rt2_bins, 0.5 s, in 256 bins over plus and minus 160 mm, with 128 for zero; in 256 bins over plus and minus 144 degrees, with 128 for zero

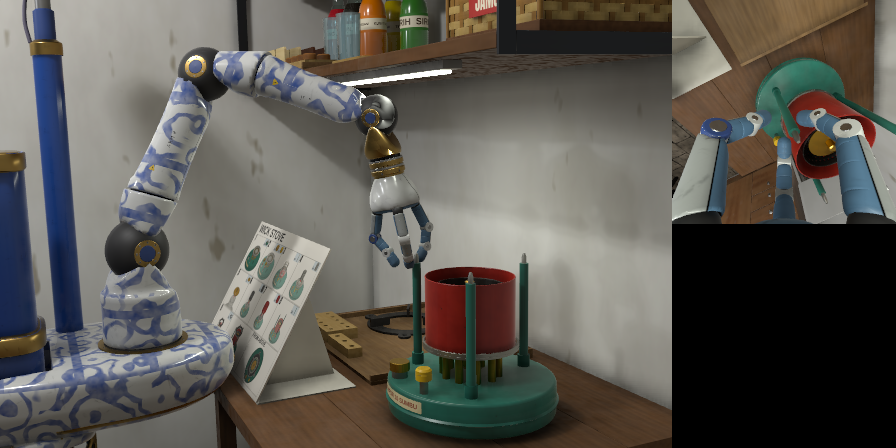R 493 -211 249, 18 -8 -98, 58 -80 17, 34, tips 0 -25 146, 21 13 147, -21 13 146. Base. Camera -107 -1376 500, 37 92 -14, 93 -38 -3

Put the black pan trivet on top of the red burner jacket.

0 129 207 105 125 132 155 194 128 128 128 128 128 128 128 128 128 128 128 128
